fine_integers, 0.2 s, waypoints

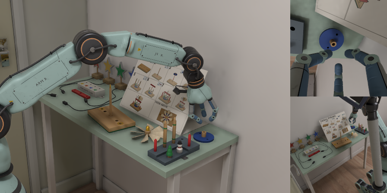R 652 -299 89, 33 -7 -94, 92 -20 34, 31, tips 0 -24 147, 20 12 147, -20 11 147. Base. Camera -440 -1146 724, 63 68 -38, 74 -67 2
65175,-29857,8928,22289,17928,3128,3077,0,-2370,14669,2002,1170,14707,-2022,1149,14669,0,0,0

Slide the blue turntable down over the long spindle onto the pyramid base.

65546,-29812,7233,22216,17833,3221,3073,0,-2380,14668,2009,1181,14703,-2034,1146,14664,-4,5,0
